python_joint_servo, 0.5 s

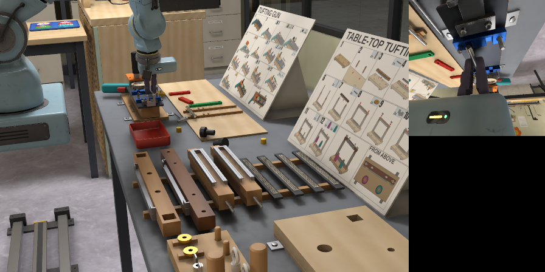R joints 0 40 21 131 -16 8 -62, 421 147 828, 0 21 -98, -100 1 0, 6. Torso joints 521. Base. Camera 177 -1373 1218, 24 91 -33, 96 -27 -4
arm.servo_j([0.004, 0.700, 0.362, 2.295, -0.288, 0.147, -1.081])
arm.gripper.move(0.006)
torso.move(0.521)
base.move(0.000, 0.000, 0.000)

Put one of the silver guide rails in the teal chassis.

arm.servo_j([-0.012, 0.729, 0.342, 2.292, -0.290, 0.115, -1.076])
arm.gripper.move(0.000)
